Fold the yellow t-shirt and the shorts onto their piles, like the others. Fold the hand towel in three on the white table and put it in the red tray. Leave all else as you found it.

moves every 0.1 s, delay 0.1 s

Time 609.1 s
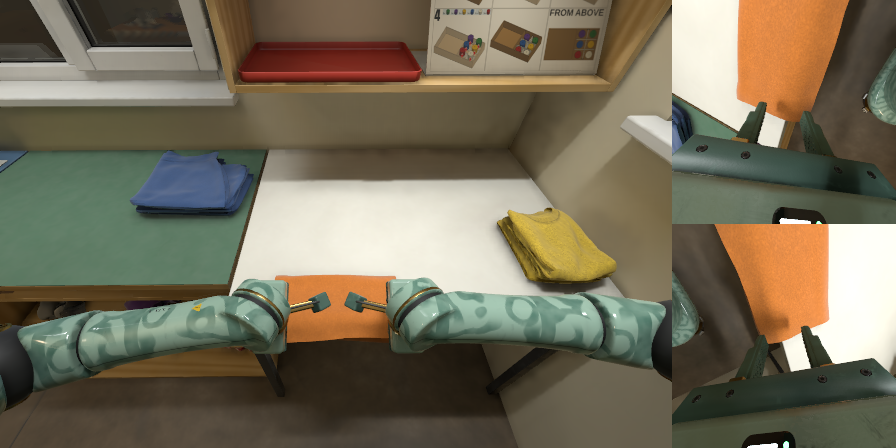C545 R528636317500589546501454589054e599581283 L474636318500588547500547412055e403588279 E500546

R500499485516499499507 L499499484516500501507
R500502486516500499500 L500502485516500501500
R500505486516500500507 L500505485516500500507
R500507486516500500500 L500508486516500500500
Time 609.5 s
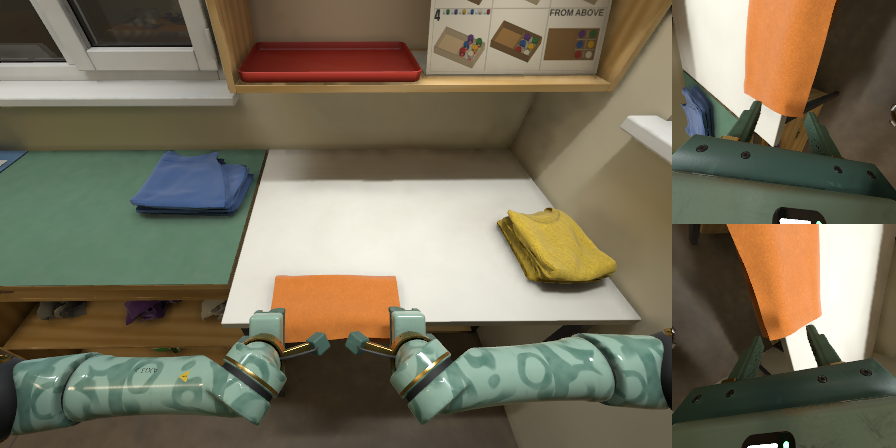C545 R528636311501575566500434575068e600587276 L474636311500575566500566425069e402593272 E500546

R500509486516500500508 L500510487516500501507
R500511488517500500500 L500511489517500501500
R500513491517499500506e493512490 L500512491517501500506
R500512495516499500500e492510493 L500512494516501500500
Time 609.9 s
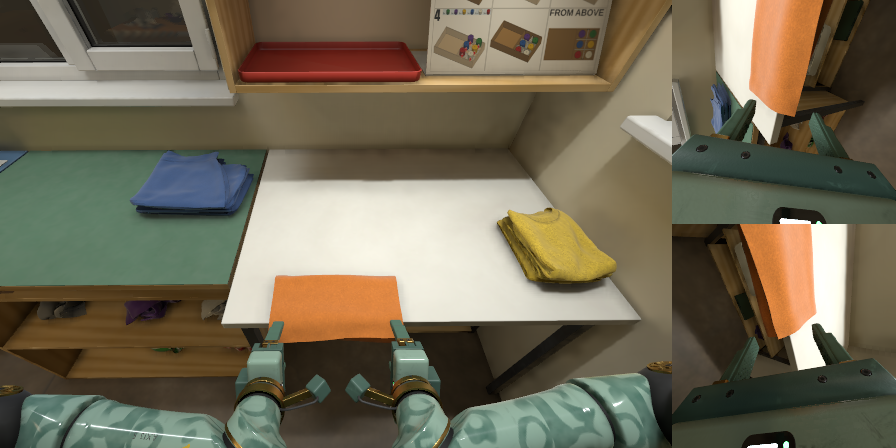C545 R528640306501557582501418557082e599594269 L474641306500557582500582443082e402598265 E500546

R500512499516500500503e491510493 L500512498516500500504
R500513500516500500500e489512493 L500513500516500500500
R500515500516500500503e487512492 L500515501516500500503
R500515501516500500500 L500515501516500500500
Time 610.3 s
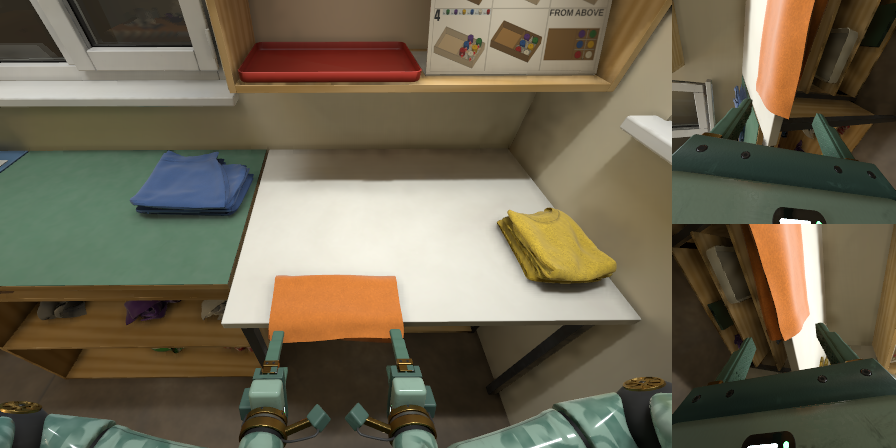C545 R528647305501533594500406533087e593600265 L474647306500533594500594467088e407603261 E500546

R500513502516499500500 L500513502516500500500
R500509502513499500500 L500509502513501500500
R500505504510500500500 L500505504510501500500
R500503511507500500500 L500503511507500500500e509502505
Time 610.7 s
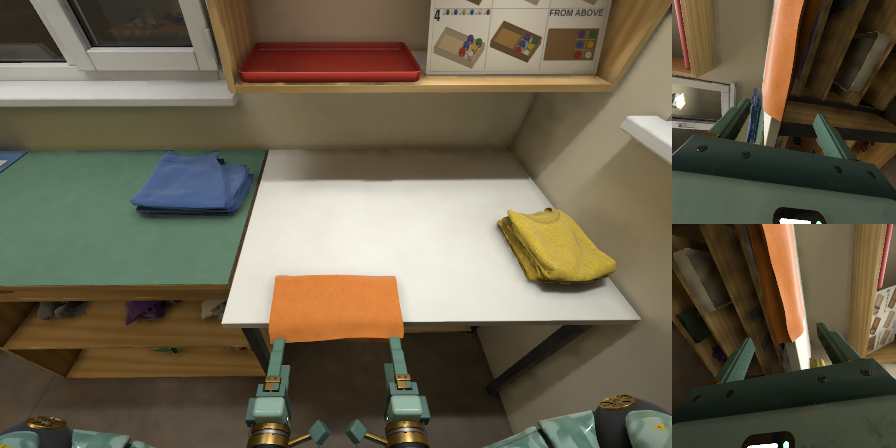C545 R528651306500515599500401515087e589604263 L474651307501515599500599485088e411606259 E500546

R500502518504500500503 L500502518504500501503e508499510
R500501522502500500500 L500501522502500500500e506497512
R500501523502500500500 L499501523501500500500
R500500519 L500501518501500500500
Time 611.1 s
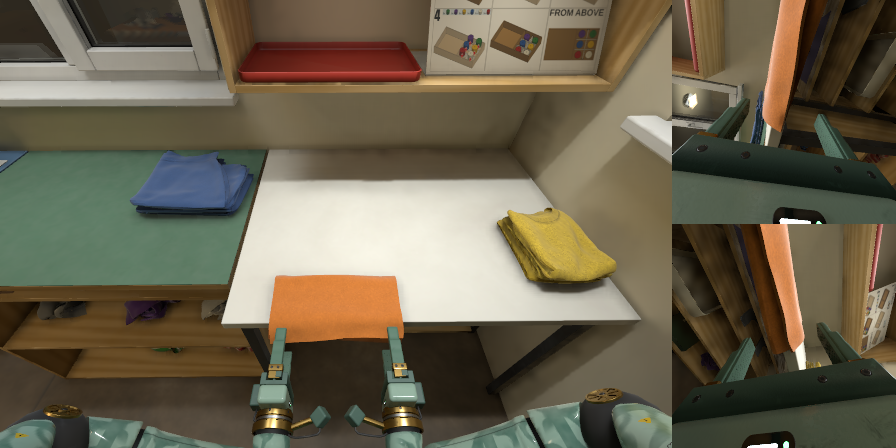C545 R528652315500508600500400508090e585604266 L474652316500508600500600492091e415606263 E500546

R500499514 L500499513
R500500506 L500499507
R500500502
hold
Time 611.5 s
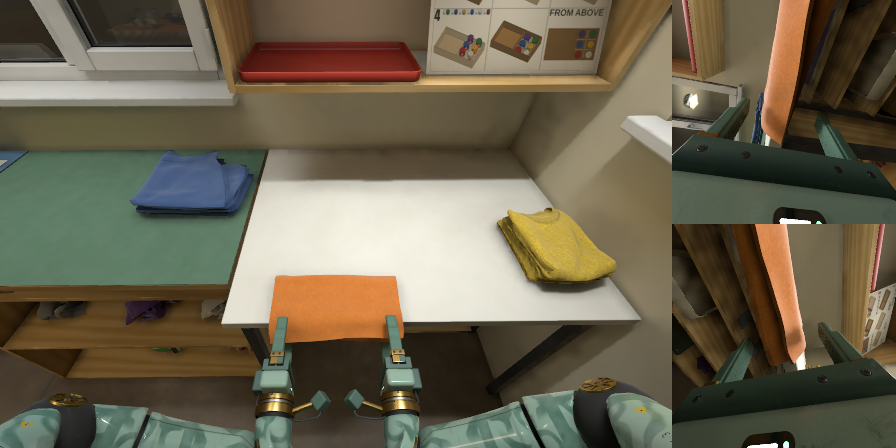C545 R528652319500508600500400508090e585603267 L474652319501508600500600492091e415605265 E500546

hold
R500498500500500500491 L500499500501500500490
R500497501501500500500 L500497501
R500496501501500500492 L500495502500500500490
R500495501 L500494502
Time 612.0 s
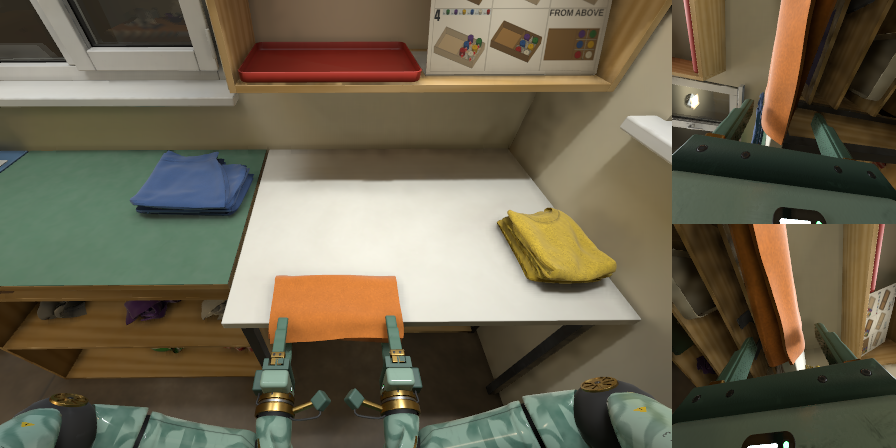C545 R528651319500507600500400507073e585603268 L474651320501507600500600493073e415605265 E500546

R501495501500500499490 L500494500500500500489
R500495499e500498503 L500494499
R500495498501500500488e500499502 L500494498501500500489
R500495497e501500500 L500495497
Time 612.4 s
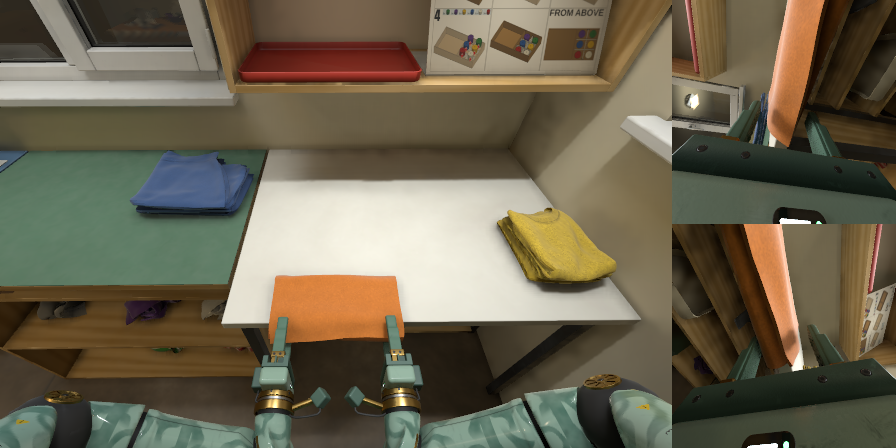C545 R528650320500508600499400508063e586602268 L474649320501507600500600493062e414604265 E500546

R500495496500500500489e502500499 L500496496500500500489
R500496495e502500499 L500496495
R500496495500500500495 L500496495500500500495
R500497497
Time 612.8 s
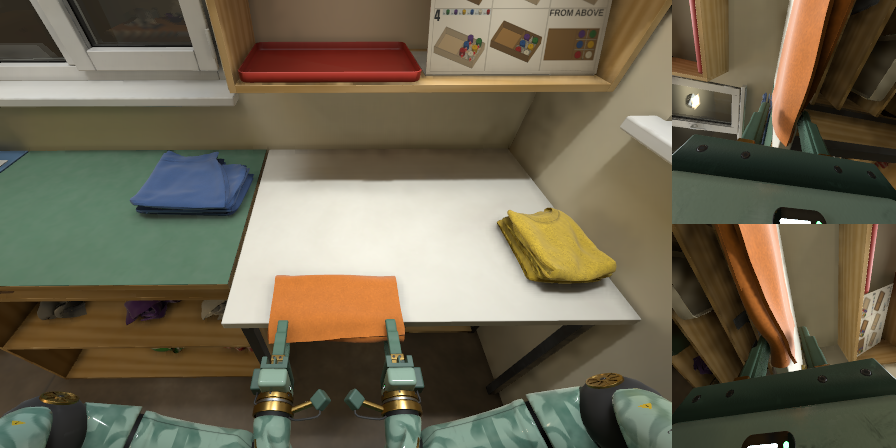C545 R528648318500507600500400507040e587602268 L474648318501507600500600493040e413604265 E500546

R500498499500500500496 L500498500500500500496
R500498502 L500498502
R500498504500501500497 L500498504500500500497
R500499506 L500499505
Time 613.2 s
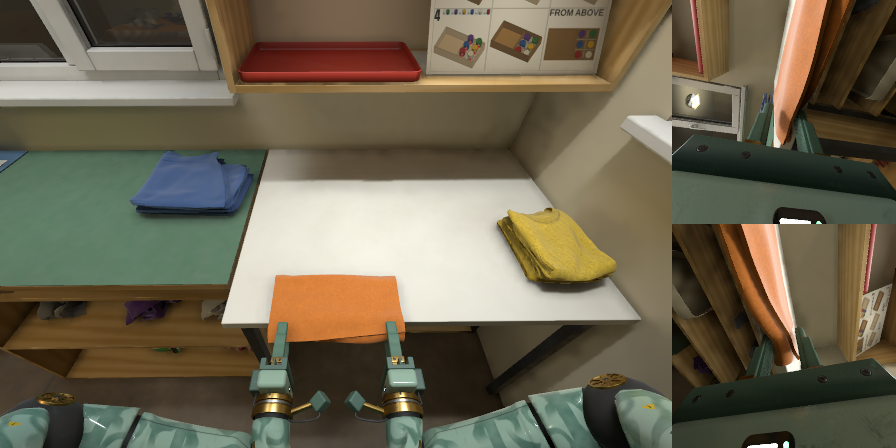C545 R528647318500507600500400507031e587601268 L474647318501507600500600493032e412604265 E500546

R500499506 L500499505
R500499506 L500499505
L500499504
L500500502
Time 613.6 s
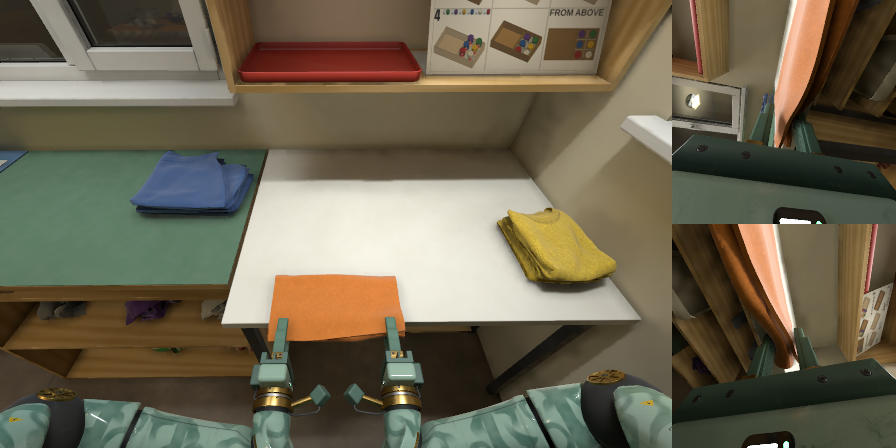C545 R528647320501507600500400507028e587601269 L474646320501507600500600493029e413603266 E500546

hold
hold
R500500501500500500497 L500500500501500500496
R500500501501499500497
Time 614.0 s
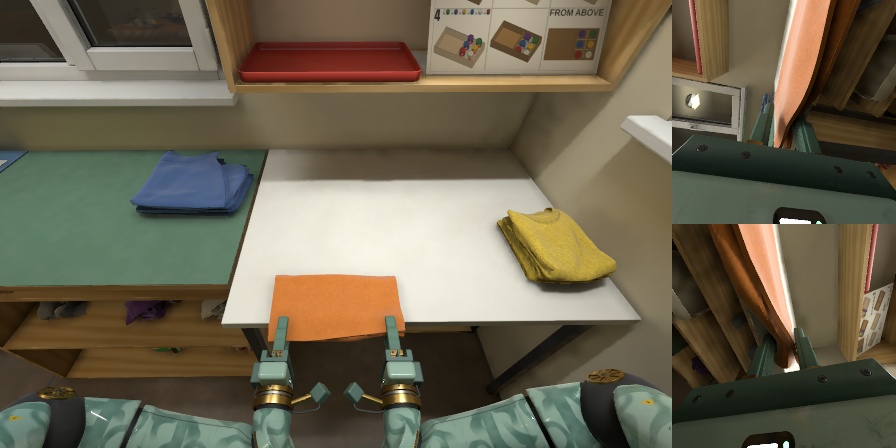C545 R528647320501507600500400507028e587601269 L474646321501507600500600493029e413603266 E500546

R500501500501499500496 L500501500500500500497
R501502500500500500500
R500502501500500500497 L500501499500500500497
R500501501 L500501499
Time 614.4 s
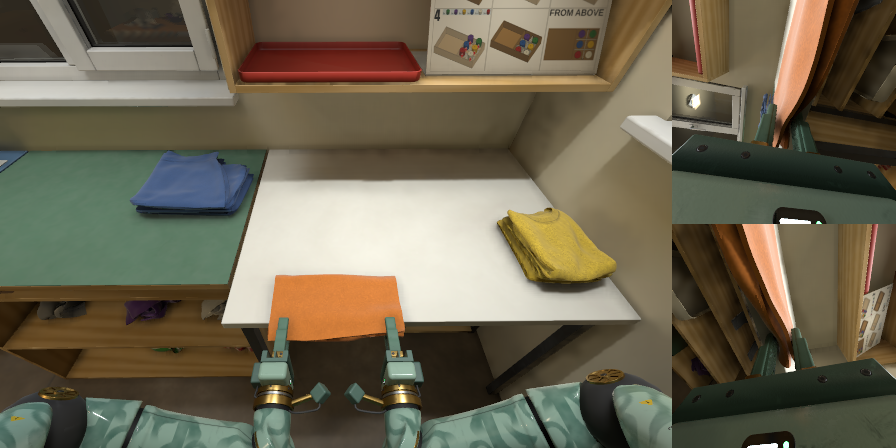C545 R528647320500507600500400507019e587601269 L474647321501507600500600493018e413603266 E500546

R500501501500500501496 L500501500500500500497
L500502500
R500501501
hold
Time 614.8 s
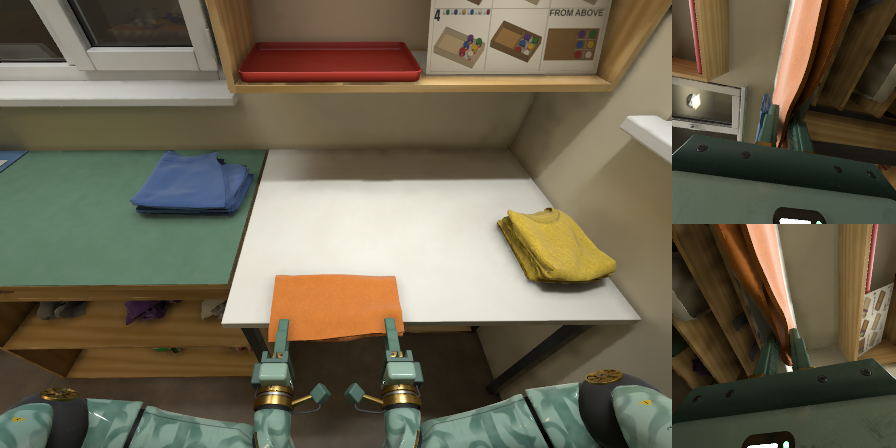C545 R528648321500507600500400507017e586601269 L474648321501507600500600493015e413604266 E500546

hold
R500500501500500500492 L500500500500500500492
R500500501500500500492 L500500500500500500492
R500500501500500500493
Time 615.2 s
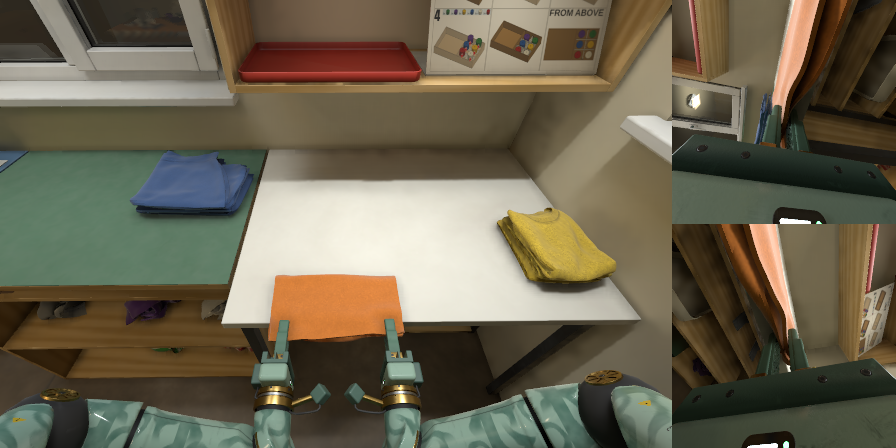C545 R528648321500507600500400507013e586601269 L474648321501506600500600494009e413604266 E500546

R500500501500500500493
hold
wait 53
R501496502 L500496502
R501491504 L500491503e497496506
